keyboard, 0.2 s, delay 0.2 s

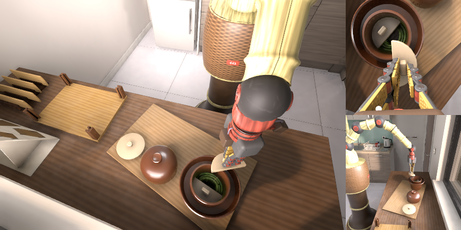R 135 508 193, 0 100 0, -16 0 99, 14. Base. Camera 1536, -5 82 58, 100 7 0

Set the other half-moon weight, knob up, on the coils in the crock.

> a11 f11 s9 e14 x14
